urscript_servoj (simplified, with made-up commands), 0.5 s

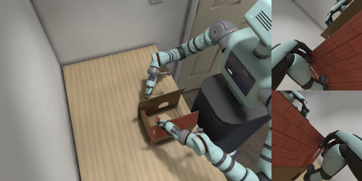R joints 26 29 -11 118 77 -67 3, 495 -96 157, 33 43 -84, 53 66 54, 29, tips 13 11 91, 13 68 92, 5 36 62. L joints 34 48 -28 118 73 -46 11, 496 88 161, 33 -43 -84, -51 67 -54, 31, tips 13 -9 91, 13 -68 91, 5 -36 62. Torso joints 253. Base. Camera 734 446 1080, -17 -54 -83, -95 31 -1
right: servoj([0.4524, 0.5137, -0.1919, 2.0529, 1.3374, -1.1674, 0.0467])
right: rq_move(164)
right: set_thumb([0.013, 0.011, 0.091])
right: set_index([0.013, 0.068, 0.092])
right: set_middle([0.005, 0.036, 0.062])
left: servoj([0.5970, 0.8404, -0.4864, 2.0543, 1.2683, -0.7960, 0.1848])
left: rq_move(158)
left: set_thumb([0.013, -0.009, 0.091])
left: set_index([0.013, -0.068, 0.091])
left: set_middle([0.005, -0.036, 0.062])
set_torso([0.253])
set_base([0.000, 0.000, 0.0000])

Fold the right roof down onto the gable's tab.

right: servoj([0.5547, 0.4568, -0.3431, 1.9930, 1.2010, -1.3091, 0.2366])
right: set_thumb([0.013, 0.010, 0.090])
right: set_index([0.013, 0.067, 0.092])
left: servoj([0.7060, 0.7255, -0.6152, 1.9899, 1.1640, -0.9982, 0.3724])
left: rq_move(167)
left: set_thumb([0.013, -0.012, 0.091])
left: set_index([0.013, -0.067, 0.091])
set_base([0.000, 0.000, 0.0002])
